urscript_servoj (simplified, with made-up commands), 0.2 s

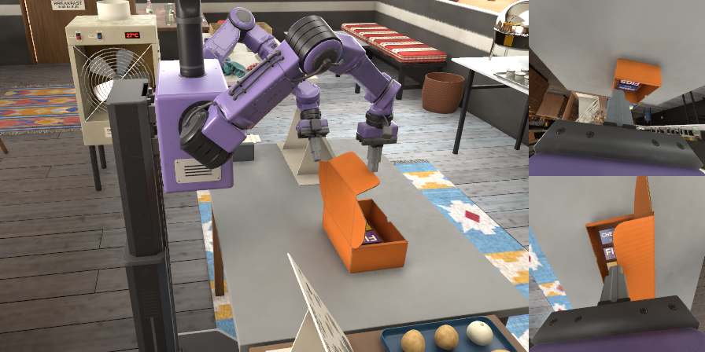R joints 138 8 34 93 -14 -68 -33, 499 -90 280, 0 0 -100, -100 -4 0, 0. L joints 135 51 18 118 -10 -37 -79, 419 170 195, 2 -65 -76, 100 4 0, 0. Torso joints 806. Base. Camera 6 -1208 842, 15 88 -45, 99 -17 1
right: servoj([2.4009, 0.1478, 0.5869, 1.6192, -0.2423, -1.1940, -0.5733])
right: rq_move(255)
left: servoj([2.3624, 0.8876, 0.3215, 2.0519, -0.1733, -0.6545, -1.3763])
left: rq_move(255)
set_torso([0.806])
set_base([0.000, 0.000, 0.0000])

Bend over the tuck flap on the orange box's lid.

right: servoj([2.3324, 0.1233, 0.5619, 1.6133, -0.2974, -1.1047, -0.5904])
left: servoj([2.3620, 0.8858, 0.3226, 2.0508, -0.1727, -0.6564, -1.3759])
set_base([0.000, 0.000, 0.0003])
